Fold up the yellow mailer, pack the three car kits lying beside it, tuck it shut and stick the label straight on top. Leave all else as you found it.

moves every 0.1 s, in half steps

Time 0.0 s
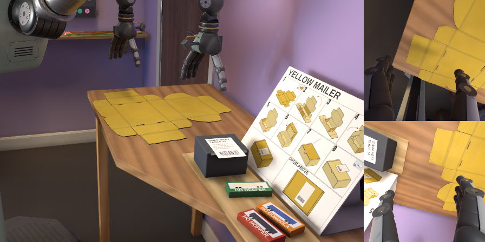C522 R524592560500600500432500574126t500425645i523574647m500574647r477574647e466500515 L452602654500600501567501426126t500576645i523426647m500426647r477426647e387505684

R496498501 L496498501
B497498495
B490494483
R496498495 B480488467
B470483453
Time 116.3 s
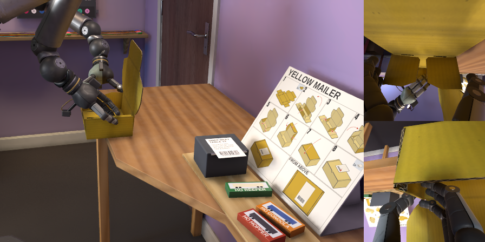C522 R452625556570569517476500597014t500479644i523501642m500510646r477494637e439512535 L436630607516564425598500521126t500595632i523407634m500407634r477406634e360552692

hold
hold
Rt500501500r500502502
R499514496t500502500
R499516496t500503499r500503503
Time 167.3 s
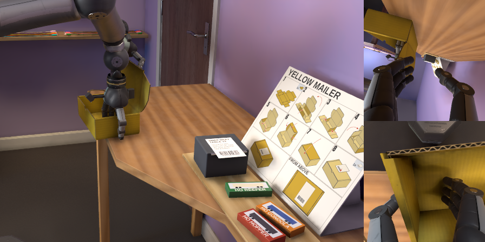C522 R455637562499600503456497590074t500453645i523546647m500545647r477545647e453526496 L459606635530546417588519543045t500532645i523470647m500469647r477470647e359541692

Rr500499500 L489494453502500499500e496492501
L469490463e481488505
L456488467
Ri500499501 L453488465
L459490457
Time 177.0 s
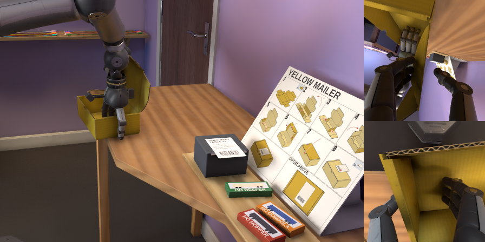C522 R454637563499600503456497590075t500453645i523545647m500546646r477546646e453526496 L455603607530546417589519543041t500529645i523472647m500471646r477464647e363540690

L486498518
Ri500498500 L473498538m500501500
L464498558m500499500
L459498571m500499500r500502500
Ri500498501 L458498567501498504500m500500501
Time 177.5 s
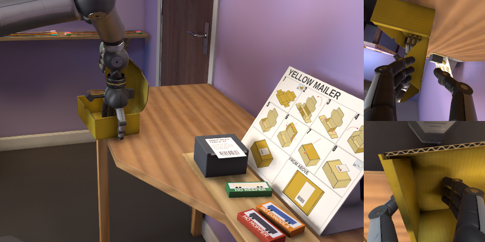C522 R454637563499600503456497590075t500453645i523545646m500545646r477545646e453526496 L447603621531546417588519543041t500529645i523472647m500471646r477465647e352540694

L455500556504492507500m500501500
L449502526511478518500m500501500r500502500
Rm500502501 L444504493516464529500r500502500
R498502494 L443502472518458535500r500503500
R498486492 L441502466521454538500r500503500
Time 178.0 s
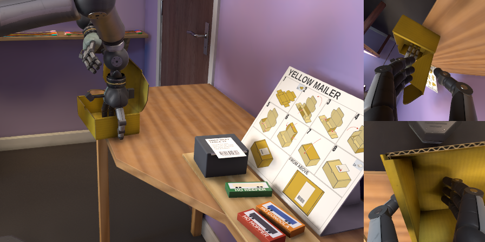C522 R454637562499600502456498590076t500453645i523545647m500547647r477544646e453526496 L433604624540563434566530568040t500529645i523472647m500472646r477467647e334540697

R494460493i500498501r500500501 L439502465521454540500r500503500
R487432491i500501500m500499500r500501500 L438502463521454538500r500503500
R482420488m500498500e481448484 L450502470517462531500r500503500
R480418487 L463502477513472525500
R485432490r500501500 L480502487506484515500
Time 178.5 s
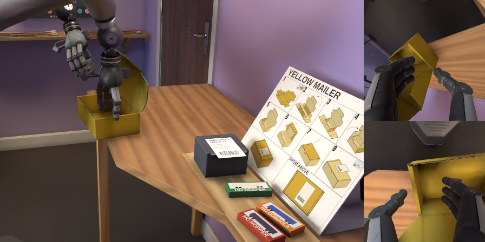C522 R451618560501600500456500590075t500453645i523545647m500546647r477545647e449515493 L420605617538583459530531590040t500529645i523472647m500472646r477471647e336534696

R490454492 Lr500501500
R493476496 L498500499501500502500
hold
hold
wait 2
R499500496
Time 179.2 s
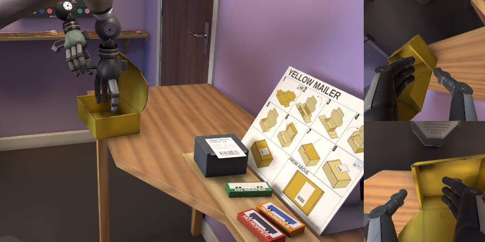C522 R450614559500600500456500590075t500453645i523545647m500546647r477545647e447512491 L420605617537584460528531591040t500529645i523472647m500472646r477472647e338532695

L497498497
hold
hold
R505498486508490498500t500501500r500499500 L506502484504490505500t500502500i500499500m500499500r500499500
R513496473517480495500t500504500i500496500m500496500r500496500 L514504467508480514500t500505500i500495500m500496500r500496500
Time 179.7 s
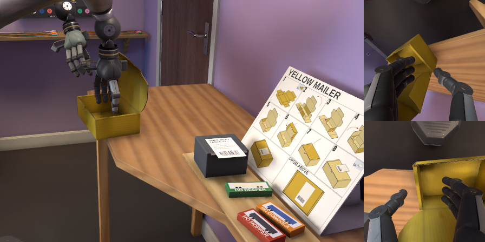C522 R451614558501600504452497588075t500454645i523545647m500546647r477545647e447512488 L420606615536585463523531592041t500530645i523472647m500471646r477471647e341531695

R525492456527468493500t500508500i500493500m500493500r500492500 L523508446513472523500t500508500i500492500m500492500r500492500e627428455
R530492444537458490500t500510500i500490500m500490500r500490500 L530510434514462529500t500511500i500490500m500490500r500490500e654418425
R531492440539454491500t500512500i500489500m500489500r500489500 L533512431517458531500t500512500i500489500m500489500r500488500e655428401
R530490444539452489500t500503500i500499500m500499500r500499500 L529512432517458533500t500513500i500488500m500488500r500488500e644446388
R531488454541452489500t500512498i500494499m500494499r500494499 L530512434515458533500t500513500i500488500m500488500r500488500e629462380
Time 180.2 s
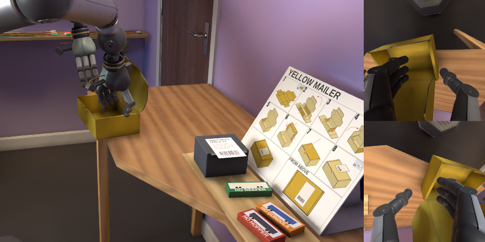C522 R459611545501593538421477557054t500464645i523535647m500536647r477535647e438522452 L428609599519597486482517597070t500544645i523456647m500456647r477456647e378512673

R533490462539452489500t500502500i500497500m500497500r500497500 L530514434515458531500t500513500i500488500m500488500r500488500e611478376
R538488473538452488500t500504499i500497499m500497499r500498499 L532516433514460529500t500512500i500488500m500488500r500488500
R541488483540452487500t500512498i500493499m500493499r500493499 L533520433513466525500t500513500i500488500m500488500r500488500
R543486490541452489500t500501500i500499500m500499500r500499500e494534487 L538530436509478516500t500513500i500488500m500488500r500489500
R543484499539452489500t500497501m500499501e515524508 L539542444t500511500i500489499m500489499r500489499
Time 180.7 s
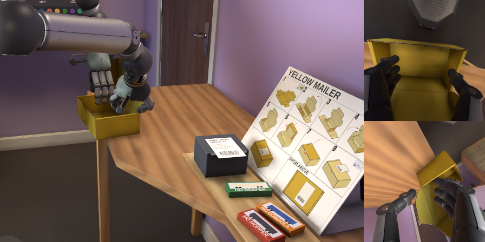C522 R471608540485573566404474507039t500473644i523529646m500530646r477529646e428535437 L438616581499600500453499588107t500562645i523438647m500438647r477438647e403512642

R543482507539454489500t500494501m500501500 L525558468t500512500i500489500m500490500r500489500
R542484509538454488500i500501500 L511570493i500492500m500493500
R542484509538454488500 L503570503t500505501i500493500m500493500r500493500
R546484510537456490500 L499562504t500505500e516540491
R555490520529466492500 L499542502e510524491
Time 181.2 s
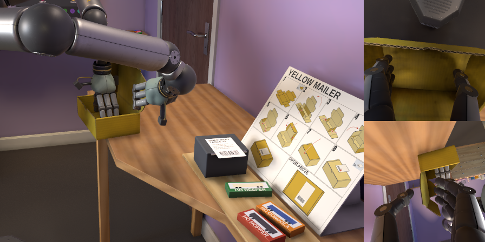C522 R482604542462553576408487463045t500468645i523531647m500530646r477530646e439537448 L441632579499600500453500588126t500573646i523426647m500427646r477426647e410524636

R564496536519478495500 L499528502t500503499
R564500551508490498500 L496522501
R558502561502498499500 L496520501
R526500563 L499514502
R492500560 L497516503
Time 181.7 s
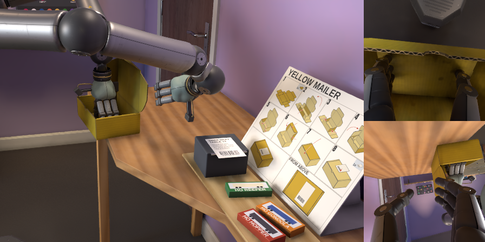C522 R496604557454547576413493452045t500468645i523531647m500530646r477530646e451542471 L441638579500600500453501588126t500576644i523426647m500426646r477426647e411527635

R480500547
R482500534 Lt500499501
R483498515 Li500501500
R479496498
R467496486
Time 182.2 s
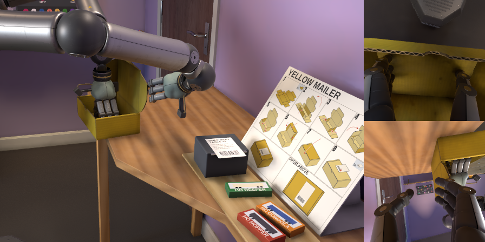C522 R490604562455547576412493453045t500468645i523531647m500530646r477530646e450542469 L441638579500600500453500588126t500577645i523426646m500426646r477426647e411527635

R457496481
R453494482 Lt500498501r500501500
R451494487
R449496497
R450496505r500504501
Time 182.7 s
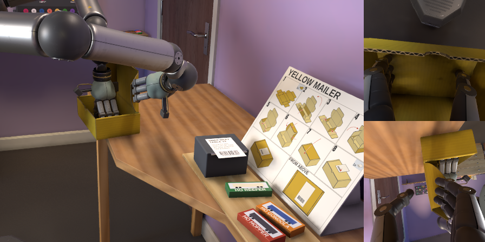C522 R478603558455547576412493453045t500468645i523531647m500530646r477526646e445541458 L441638579501600500453500588126t500577645i523426646m500426646r477426646e411527635

R453496519r500505501
R461498531r500508501 Lt500497501
R468498542r500510502
R476500548r500509502
R485500545r500506501e511498526
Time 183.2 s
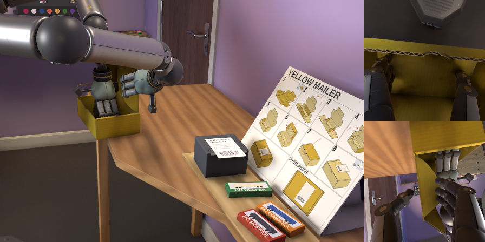C522 R470603567455546576412493453045t500468645i523531647m500530646r477534647e445543456 L441638579500600500453500588126t500577644i523426646m500426646r477426646e411527635

R491500534e510496520 Lt500497502i500501501
R497498518r500500501e505500511 Lm500500501
R498500507r500498500e503506503 Lt500496502
Rr500496500e501502504
L497516503
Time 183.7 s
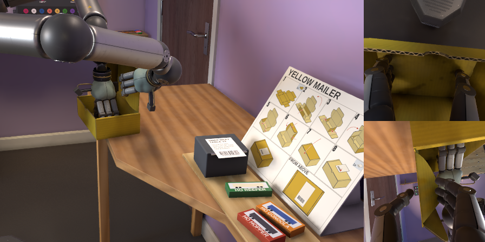C522 R469603570455546576412493453045t500468645i523531647m500530646r477535647e446543459 L441638579500600500453500588126t500576645i523426647m500426647r477426646e411527635

Rr500495499
Rr500495499
Rt500502500i500498500m500498500r500499499 Lr500501501
R499500504t500504500i500495500m500496500
R500500506t500504500r500501500 Lm500500499
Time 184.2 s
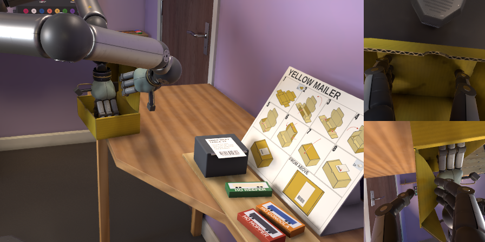C522 R469603570455546576412493453041t500470645i523528647m500528646r477533646e446543459 L441638579500600500453500588126t500576645i523426647m500426647r477426647e411527635

R499500511499500498500t500504500i500495500m500496500
R497500513t500504500i500495500m500496500
R497500513t500504500i500495500m500496500
R499500511t500504500i500495500m500500501 Li500502500
R499498511t500504500i500495500 Lt500496501
